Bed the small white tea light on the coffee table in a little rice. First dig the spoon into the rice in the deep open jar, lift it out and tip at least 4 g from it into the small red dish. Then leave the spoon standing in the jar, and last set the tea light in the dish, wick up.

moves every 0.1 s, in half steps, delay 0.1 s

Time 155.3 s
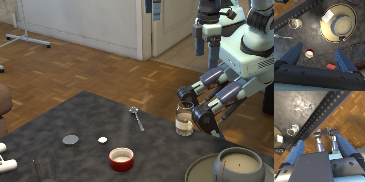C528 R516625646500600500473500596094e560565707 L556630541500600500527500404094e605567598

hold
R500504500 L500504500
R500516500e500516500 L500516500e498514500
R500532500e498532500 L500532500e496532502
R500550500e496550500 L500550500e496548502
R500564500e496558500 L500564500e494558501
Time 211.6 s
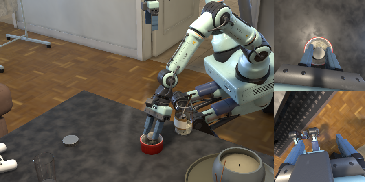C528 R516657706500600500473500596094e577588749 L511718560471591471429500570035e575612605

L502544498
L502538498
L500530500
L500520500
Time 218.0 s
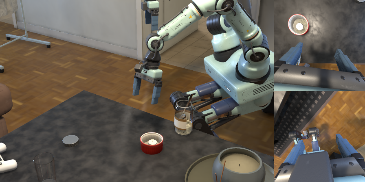C528 R516657707500600500473500596094e577588749 L506693591483597483429500570094e581600615

hold
hold
hold
hold
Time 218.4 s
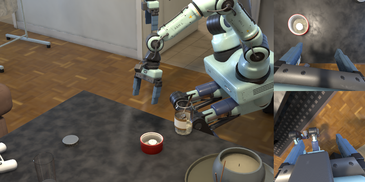C528 R516657707500600500473500596094e577588749 L506693591483597483429500570094e581600615

done
